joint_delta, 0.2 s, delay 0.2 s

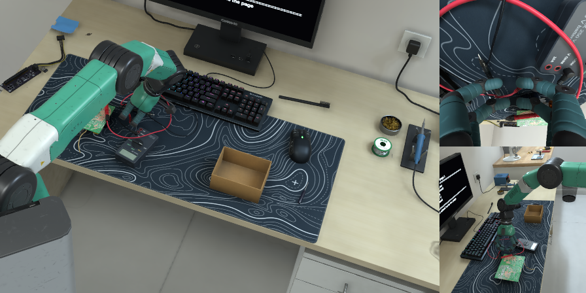R joints 57 82 53 30 55 149, 477 -459 25, 30 29 -91, -69 72 0, 19, tips 18 -22 130, 18 13 129, -18 13 129, -18 -12 129. Torso joints 877. Camera -863 123 1581, 55 -37 -75, -45 -89 11

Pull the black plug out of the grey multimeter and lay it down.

R501477520489510484499t500505501i500505502m500504502r500495502
